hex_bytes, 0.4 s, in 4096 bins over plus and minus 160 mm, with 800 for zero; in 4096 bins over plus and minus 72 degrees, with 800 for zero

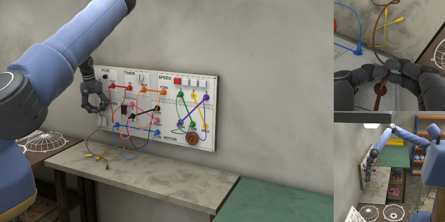R -355 498 1615, 10 98 19, -98 7 16, 0, tips 0 -15 158, 15 0 160, -15 7 160. Base. Camera 1526, 0 29 96, 100 1 0

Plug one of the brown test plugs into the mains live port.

7F57FB73F800800800FFF800800800800800800800800800800800800
